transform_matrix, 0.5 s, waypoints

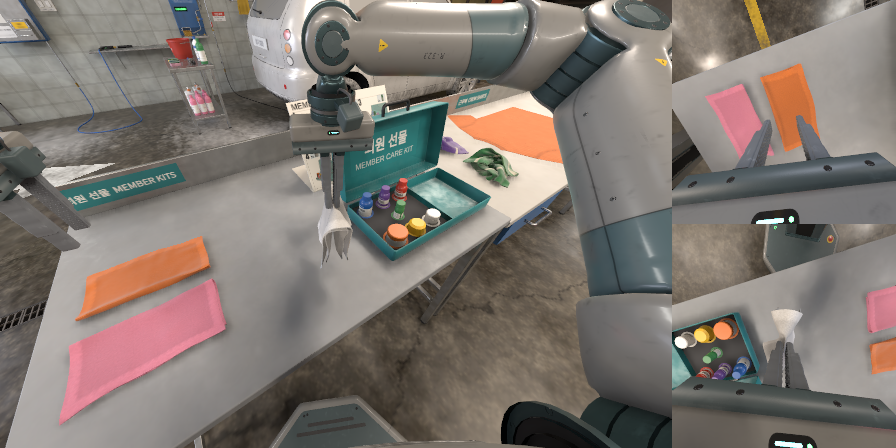R 497 -44 1058, 0 0 -100, -2 100 0, 6. L 478 447 1041, 0 0 -100, 96 26 0, 46. Base. Head -7 45. Camera 136 -8 1351, 70 -9 -71, -12 -99 0
right matrix: -1.000 -0.022 0.004 0.497 -0.022 1.000 0.004 -0.044 -0.004 0.004 -1.000 1.058; gripper: 0.006
left matrix: -0.265 0.964 0.004 0.478 0.964 0.265 0.000 0.447 -0.001 0.004 -1.000 1.041; gripper: 0.046
base: 0.000 0.000 0.000
head: -0.120 0.781

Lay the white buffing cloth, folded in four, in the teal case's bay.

right matrix: -0.858 0.514 0.000 0.492 0.514 0.858 0.003 -0.252 0.001 0.002 -1.000 1.067; gripper: 0.005
left matrix: -0.265 0.964 0.004 0.478 0.964 0.265 0.001 0.447 0.000 0.004 -1.000 1.041
